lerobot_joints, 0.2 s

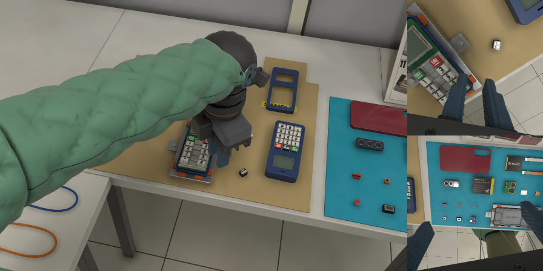R joints 92 20 -70 113 -80 108 -85, 593 81 1110, 0 0 -100, 0 -100 0, 110. L joints -26 104 12 129 91 -71 -23, 544 474 866, 0 0 -100, -92 -40 0, 21. Torso joints 580. Base. Camera 98 547 1458, 64 -7 -77, -8 -100 2
{"right_j1.pos": 91.8, "right_j2.pos": 20.1, "right_j3.pos": -69.7, "right_j4.pos": 113.3, "right_j5.pos": -80.1, "right_j6.pos": 108.4, "right_j7.pos": -84.9, "right_grip.pos": 100, "left_j1.pos": -25.6, "left_j2.pos": 104.1, "left_j3.pos": 12.2, "left_j4.pos": 128.5, "left_j5.pos": 91.0, "left_j6.pos": -70.8, "left_j7.pos": -23.4, "left_grip.pos": 19, "t1.pos": 580.0, "forward.pos": 0.0, "left.pos": 0.0, "turn_left.pos": 0.0}

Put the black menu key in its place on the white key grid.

{"right_j1.pos": 91.8, "right_j2.pos": 20.1, "right_j3.pos": -69.7, "right_j4.pos": 113.4, "right_j5.pos": -80.2, "right_j6.pos": 108.4, "right_j7.pos": -84.9, "right_grip.pos": 100, "left_j1.pos": -27.9, "left_j2.pos": 105.6, "left_j3.pos": 14.0, "left_j4.pos": 129.6, "left_j5.pos": 90.7, "left_j6.pos": -69.5, "left_j7.pos": -45.7, "left_grip.pos": 19, "t1.pos": 580.8, "forward.pos": 0.0, "left.pos": 0.0, "turn_left.pos": 0.0}
